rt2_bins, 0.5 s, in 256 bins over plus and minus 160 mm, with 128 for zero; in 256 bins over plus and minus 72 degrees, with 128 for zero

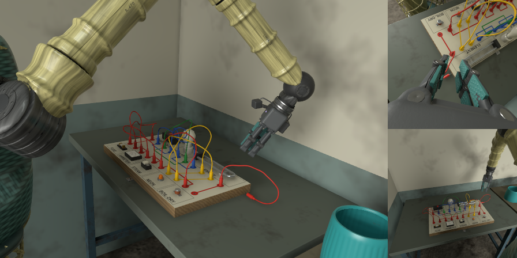R 597 -542 180, -15 49 -86, 96 28 -1, 27. Base. Camera -362 -818 566, 85 42 -33, 46 -89 5

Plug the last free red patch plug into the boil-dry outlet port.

0 172 78 83 169 138 77 156 128 128 128
